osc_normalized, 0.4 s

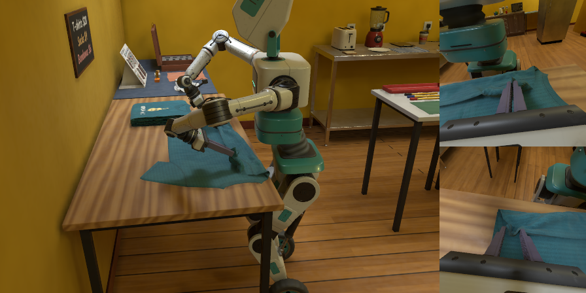R 327 -276 52, -56 -7 -82, -13 99 0, 40. L 257 178 76, -87 -12 -48, -14 99 0, 5. Base. Camera 293 1576 734, 0 -91 -41, -100 0 -2

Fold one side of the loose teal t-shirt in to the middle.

[0.243, -0.001, 0.053, 0.030, -0.219, 0.000, 0.38, 0.000, 0.000, 0.000, 0.000, 0.000, 0.000, 0.90, 0.000, 0.000, 0.000]
